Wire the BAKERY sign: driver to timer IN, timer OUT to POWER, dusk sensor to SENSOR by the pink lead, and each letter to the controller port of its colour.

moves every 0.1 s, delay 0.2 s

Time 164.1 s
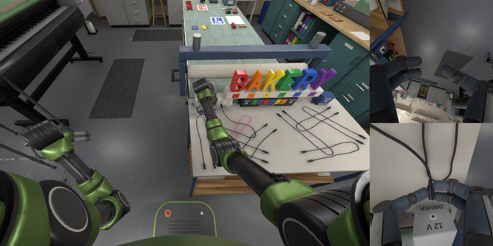C555 R534680394487599500402487488006t500488628i512511630m488511630e544633308 L383649329511587548402519488031t500525630i512476631m488476631e435657259 E500555

Rt500504498i500496498m500496498
R501499499501500500500
hold
hold
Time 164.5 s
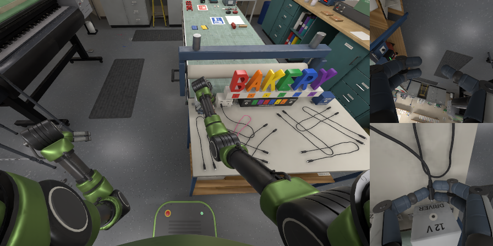C555 R532682396486599500401486492006t500488629i512511630m488511631e543631311 L383649329511587548402519488031t500525630i512476631m488476631e435657259 E500555

hold
R500499507500501500500
R499499515
R499499521499501500500
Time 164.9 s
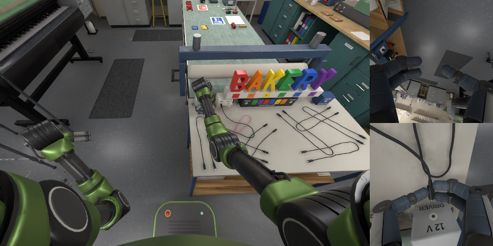C555 R533682396486599501401486492006t500488628i512511630m488511631e544631310 L383649329511587548402519488031t500525630i512476631m488476631e435657259 E500555

R499499522499501500500
R500499520
R500498516
R500498511
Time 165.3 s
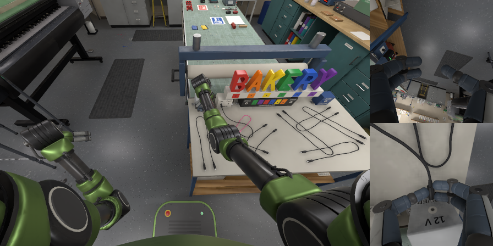C555 R532682403486599500401486493006t500488628i512511630m488511631e543624316 L383649329511587548402519488031t500525630i512476631m488476631e435657259 E500555

R500498508
R500499507
R501499506
Rt500505497
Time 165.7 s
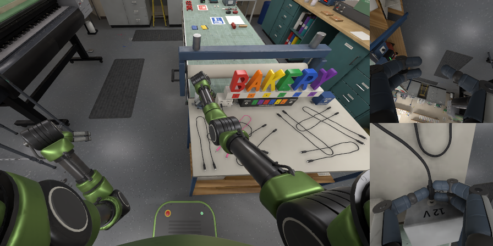C555 R532682407486599500401486493006t500488628i512511630m488511631e542617321 L383649329511587548402519488031t500525630i512476631m488476631e435657259 E500555

R501499504t500506496i500495497
Rt500507496m500495498
Ri500494497
hold
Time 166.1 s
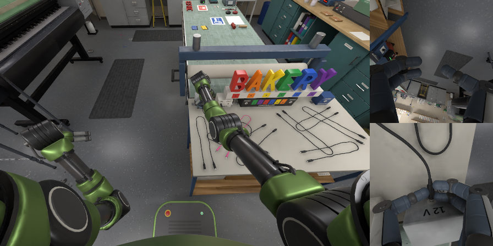C555 R532682409486599500401486493006t500488628i512511630m488511630e541614324 L383649330511587548402519488031t500525630i512476631m488476631e435657259 E500555

hold
R501498496
R501498491
R501499487
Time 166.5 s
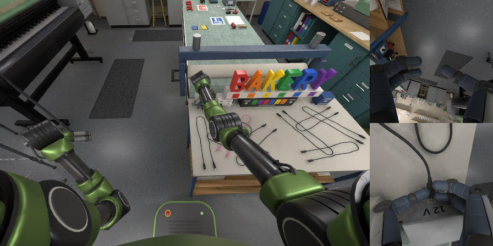C555 R532682409486599500401486493005t500489628i512510630m488511630e541614324 L383649330511587548402519488031t500525630i512476631m488476631e435657259 E500555

R501499484
R501499487
Rm500493497
hold
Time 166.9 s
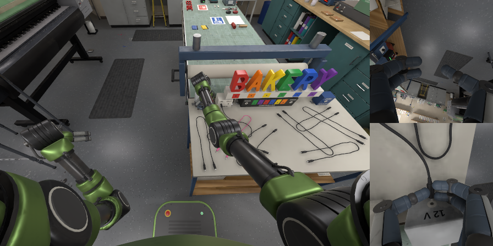C555 R532681405486599500401486493005t500489627i512510630m488511631e542619320 L383649329511587548402519488031t500525630i512476631m488476631e435657258 E500555

hold
hold
R501499503499501500500
R501500507
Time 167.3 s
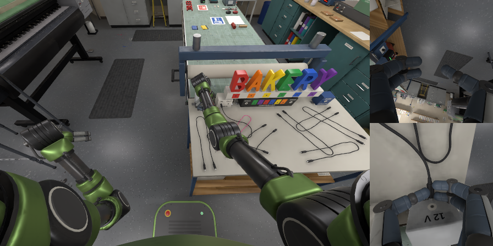C555 R532682404486599500401486493004t500489627i512510630m488510631e542622318 L383649329511587548402519488031t500525630i512476631m488476631e435657259 E500555

R501499509
R501500508
R500499507
R500499505
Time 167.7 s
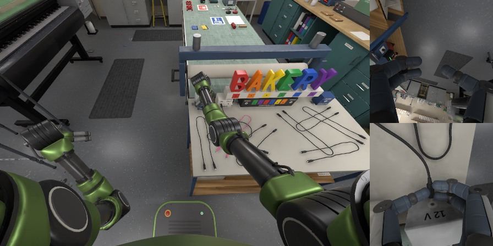C555 R532682406486599499401486494004t500489627i512510630m488510631e542618321 L383649329511587548402519488031t500525630i512476631m488476631e435657259 E500555

hold
R501499501
Rt500505498i500494496m500493495
hold
